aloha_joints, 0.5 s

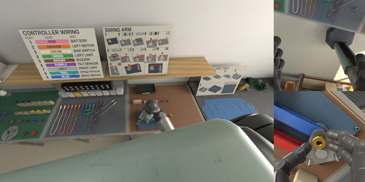R joints -19 1 -10 118 -15 -98 -96, 336 -156 891, 1 0 -100, -52 86 0, 27, tips 0 -23 145, 23 21 146, 0 22 146, -23 103 129. L joints 9 139 5 117 -77 50 -148, 361 429 1403, 0 0 -100, 0 -100 0, 126, tips 0 76 145, 23 -74 147, 0 -74 147, -23 -74 147. Torso joints 924. Base. Head -13 56. Camera 122 -14 1639, 54 -13 -83, -22 -97 0
[0.157, 2.424, 0.095, 2.046, -1.343, 0.866, -2.589, 1.00, 0.000, 0.076, 0.145, 0.023, -0.074, 0.147, 0.000, -0.074, 0.147, -0.023, -0.074, 0.147, -0.333, 0.023, -0.177, 2.052, -0.267, -1.719, -1.676, 0.21, 0.000, -0.023, 0.145, 0.023, 0.021, 0.146, 0.000, 0.022, 0.146, -0.023, 0.103, 0.129, 0.924, 0.000, 0.000, 0.000, -0.227, 0.976]

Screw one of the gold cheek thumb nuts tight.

[0.157, 2.424, 0.096, 2.046, -1.343, 0.866, -2.589, 1.00, 0.000, 0.076, 0.145, 0.023, -0.074, 0.147, 0.000, -0.074, 0.147, -0.023, -0.074, 0.147, -0.340, -0.082, -0.052, 2.041, -0.631, -1.730, -2.471, 0.22, 0.000, -0.023, 0.144, 0.023, 0.021, 0.146, 0.000, 0.022, 0.146, -0.023, 0.103, 0.129, 0.924, 0.000, 0.000, 0.000, -0.225, 0.976]
